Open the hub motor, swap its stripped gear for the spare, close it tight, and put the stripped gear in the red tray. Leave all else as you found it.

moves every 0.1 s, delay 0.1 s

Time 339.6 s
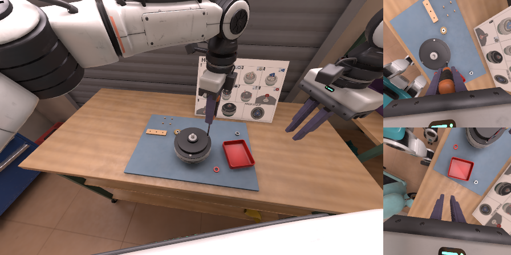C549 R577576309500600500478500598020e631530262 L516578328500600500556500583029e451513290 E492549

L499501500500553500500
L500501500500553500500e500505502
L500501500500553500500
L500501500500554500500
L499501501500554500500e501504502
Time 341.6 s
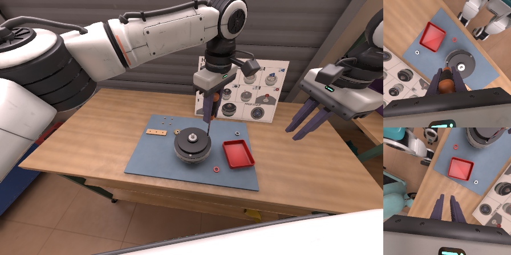C549 R577576309500600500478500598020e631530262 L515578328500600500430500429029e450519291 E492549

L500491500500490500500
L500482499500484500500
L498481497500471500500
L496485494500458500500e494489498
L493490491500453500500e488489498
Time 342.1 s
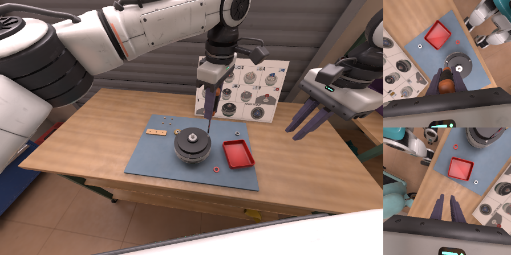C549 R577576309499600500478500598020e631530262 L515572328500600500453500412029e450516291 E492549

L492493490500453500500e488492499
L492496489499453499500e486493499
L492497488499452499500
L491497488500452500500
L491498487500452500500
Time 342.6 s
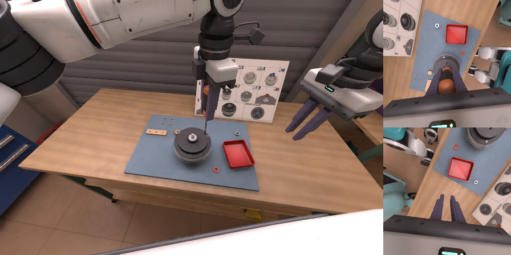C549 R577577309499600500478500598020e631530262 L511569322500600500541500409029e443512290 E492549

L491499487499452500500e487491497
L491500488499452500500e488489496
L491500488499452500500e488491496
L491500488500452499500e487491496
L491501488500452499500e487490495
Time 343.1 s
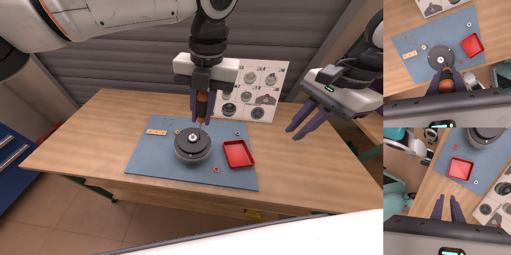C549 R577577309499600500478500598020e631530262 L506568315500600500597500478029e436507288 E492549

L491501488499452500500e489489494
L492502488499452500500
L492504488500453500500
L492506489500453500500
L493508490500453499500e492489493
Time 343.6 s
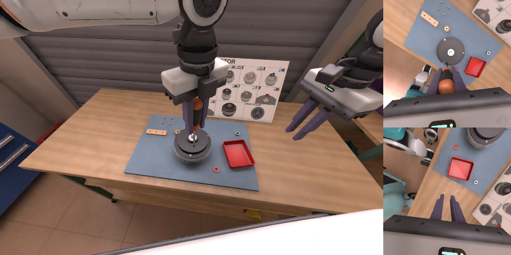C549 R577576309499600500478500598020e631530262 L501570308500600500577500564029e429501285 E492549

L495511493500456499500e495490494
L497511496500462500500e499494497
L499507498499478500500e501497499
L500502500500493500500
hold
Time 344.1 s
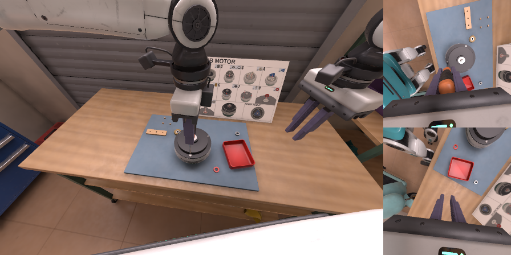C549 R577577309499600500478500598020e631530262 L498575305500600500516500599029e427497283 E492549

L500500500
hold
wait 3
L500501500
L500503500
L500504500
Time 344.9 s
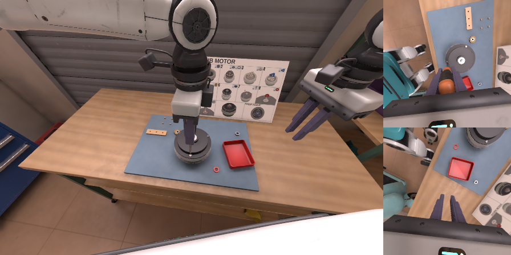C549 R577577309500600500478500598020e631530262 L498575305500600500515500599029e427497283 E492549

L500504500
L500504499
L500503499
hold
L500502500
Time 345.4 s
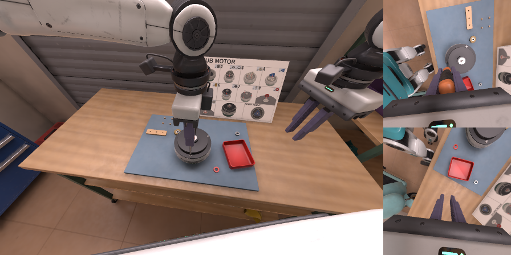C549 R577577309500600500478500598020e631530262 L498577305500600501515499599029e427498283 E492549

hold
hold
L500502500499524500500
L500502500499548500500
L499502499500556500500e495513505
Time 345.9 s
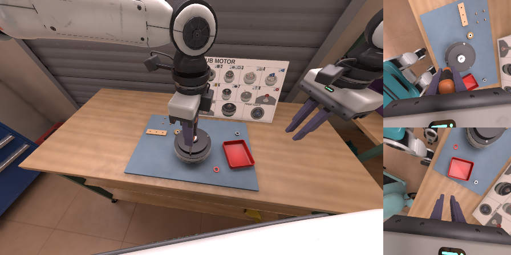C549 R577577309500600500478500598020e631530262 L498577305499600500539500592029e427499284 E492549

L499501499500557500500
L499501500500557500500
L499501500499557500500e497513505
L499501500499557500500
L500501500500557500500
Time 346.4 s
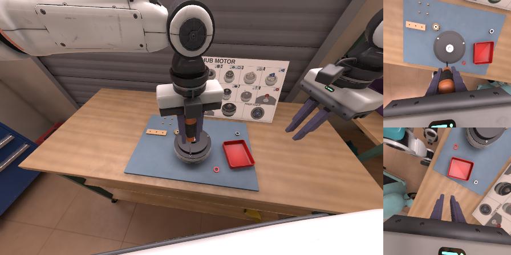C549 R577577309499600500478500598020e631530262 L498577305500600500600500508029e425507287 E492549

L500501500500557500500e499510503
L500501501500557500500
L500501501500557500500
L500501501500552500500
L500501501500532500500
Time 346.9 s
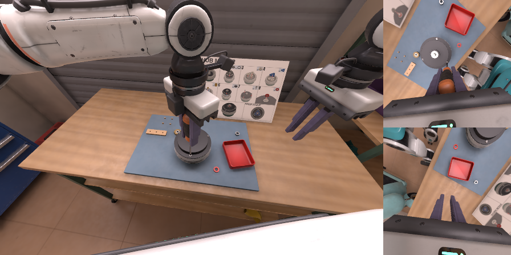C549 R577577309500600500478500598020e631530262 L498577305500600500553500415029e424513289 E492549

L500501500500511500500
hold
hold
L500501501500524500500e499501500
L500501501500548500500
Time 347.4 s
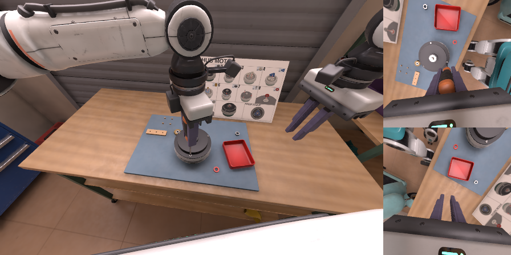C549 R577577309500600500478500598020e631530262 L497577305500600500531501405029e424515289 E492549

L500501501500556500500
L500501501500557500500
L501501501500557500500e502507502
L501501501500556500500
L501501501500556500500
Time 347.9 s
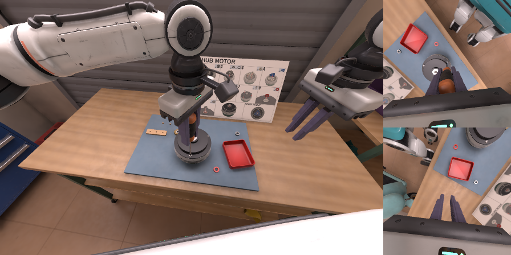C549 R577576309500600500478500598020e631530262 L498577306500600500431500427029e424519290 E492549

L501501500500557500500e501505501
L501501500500557500500
L501501500500557500500
L501501500500557500500
L501501500500553500500e501504501
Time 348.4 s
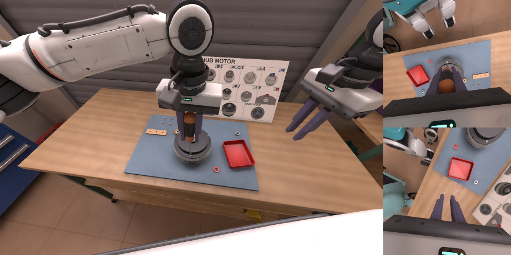C549 R577576309500600500478500598020e631530262 L498577306500600500404500528029e425522291 E492549

L501501500500532500500
L500501500500511500500
hold
hold
L500499500
L500498500500495500500
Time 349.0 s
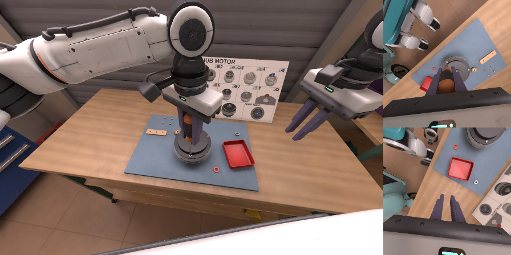C549 R577577309500600500478500598020e631530262 L498578306500600500423500563029e426524291 E492549

L500498500500475500500
L499498501500453500500
L499499501500444500500e497492498
L499500500500443499500
L499500499500442499500
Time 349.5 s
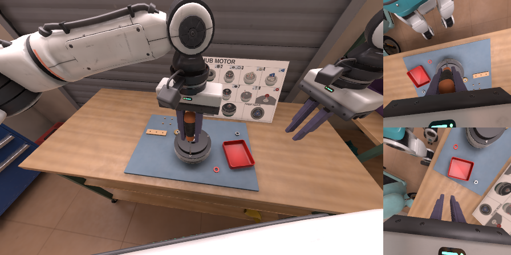C549 R577577309500600500478500598020e631530262 L498577306500600500400500509029e425522291 E492549

L499500500500442500500
L500499500500443500500e499491498
L500499499500443500500
L499500499500442500500
L500500499499442500500e499492498
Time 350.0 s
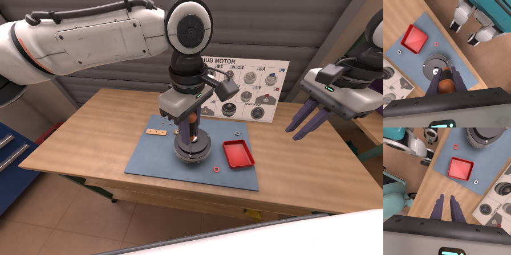C549 R577576309499600500478500598020e631530262 L498577305500600500448500415029e424518290 E492549

L500500499499442499500
L500499499500442500500e499489497
L500500499500443500500
L501500499500443500500
L501500500500442500500e501487496
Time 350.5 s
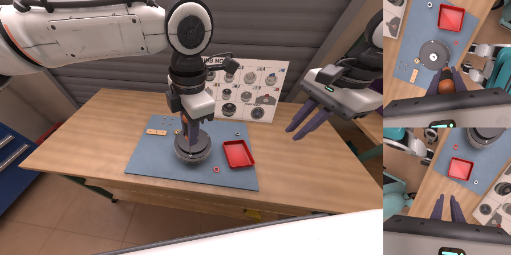C549 R577577309500600500478500598020e631530262 L497577305500600500553500415029e424513289 E492549

L501499500500442499500
L501499500500443499500
L500500499500443500500
L501500500500442500500e503486495
L501500500500442499500
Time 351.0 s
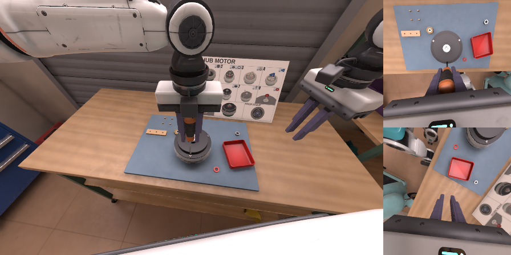C549 R577576309500600500478500598020e631530262 L498577305500600500600500510029e425507287 E492549

L501500501500442499500
L500500501500446500500e503487495
L500501500500467500500
L500502500500493500500
L500502500500523500500
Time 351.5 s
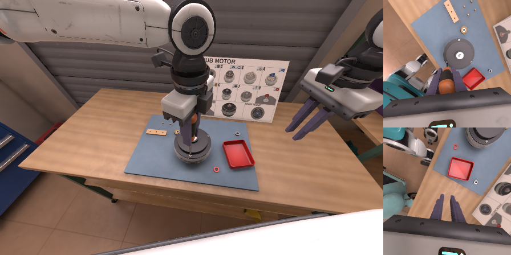C549 R577577309500600500478500598020e631530262 L498577305500600500549500587029e426501285 E492549

L500501500500547500500
L499501499500557500500e497512505
L499501500500558500500
L499501500500558500500
L499501500500558500500e498513504
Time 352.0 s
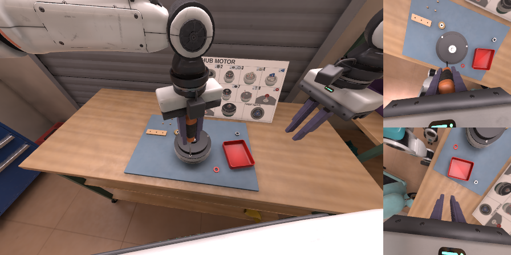C549 R577577309500600500478500598020e631530262 L498578305500600500597500525029e425506287 E492549

L499501501500558500500
L500501501500557500500
L500501501500557500500e500509503
L500501501500558500500
L500501501501558500500
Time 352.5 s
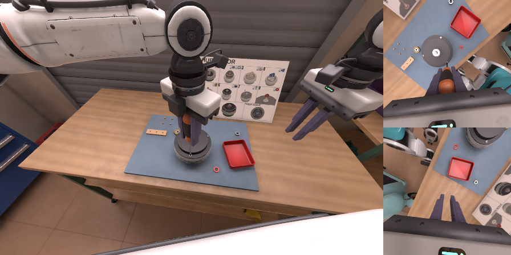C549 R577577309500600500478500598020e631530262 L498578305500600500565500424029e424513289 E492549

L500501501501558500500e500509502
L500501501500558500500
L501501501500557500500
L501501501500557500500e501507502
L501501500500558500500
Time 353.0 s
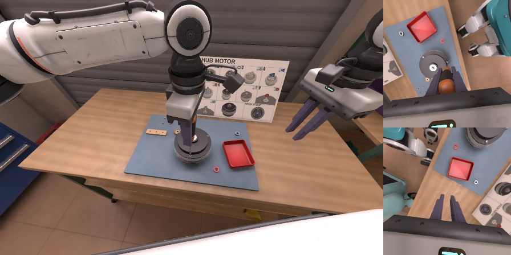C549 R577576309500600500478500598020e631530262 L497577305500600500461500408029e424518290 E492549

L501501500500558500500
L501501500500558500500e501506501
L501501500500558500500
L501501500500558500500
L501501500500558500500
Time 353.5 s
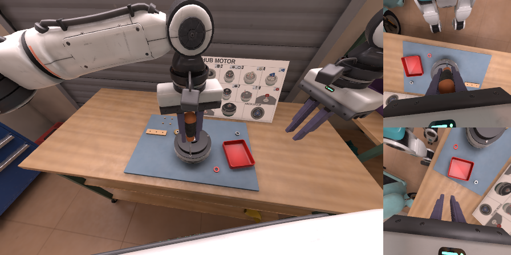C549 R577576309500600500478500598020e631530262 L498577306500600500400500494029e425521291 E492549

L501501500500554500500e501504501
L500501500500533500500
L500501500500511500500
hold
hold
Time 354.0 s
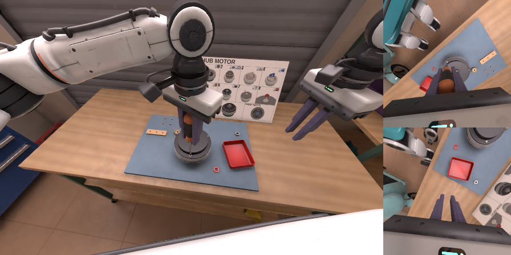C549 R577577309500600500478500598020e631530262 L498578306500600500423500563029e426524292 E492549

L500499500
L500498500500495500500
L500498500500475500500
L499498500500453500500
L499499500500444499500e497492498
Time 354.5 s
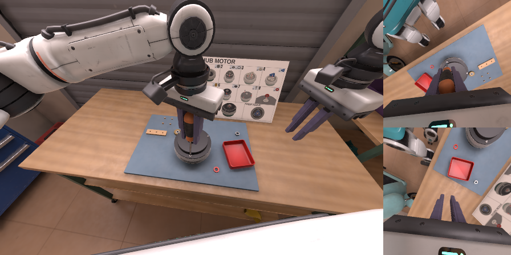C549 R577577309500600500478500598020e631530262 L498577306500600500409500541029e426523291 E492549

L499500500500443499500
L499500500500442500500
L499499500500442500500e501492499
L500499500500443500500
L499500499500443500500
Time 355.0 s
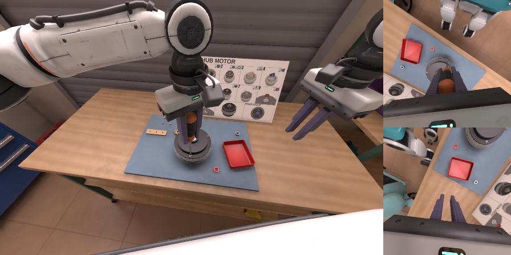C549 R577577309499600500478500598020e631530262 L498577306500600500423500436029e425520290 E492549

L499500499500442500500e499492498
L500500499500442500500
L500500499500442499500e499489497
L500500499500442499500
L500499499499442500500
